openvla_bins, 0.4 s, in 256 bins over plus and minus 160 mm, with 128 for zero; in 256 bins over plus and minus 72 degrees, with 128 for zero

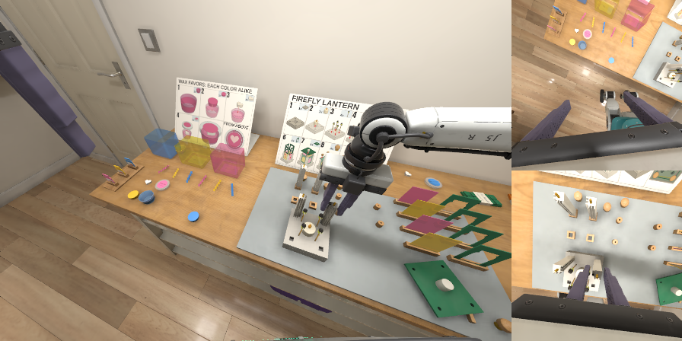R 212 103 474, 0 69 72, 94 24 -23, 34. L -300 -24 217, 0 70 71, 98 -16 15, 128. Base. Camera 542, 0 -70 -72

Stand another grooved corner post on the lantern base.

130 90 118 128 128 128 68 128 128 128 128 128 128 255 128 128 128
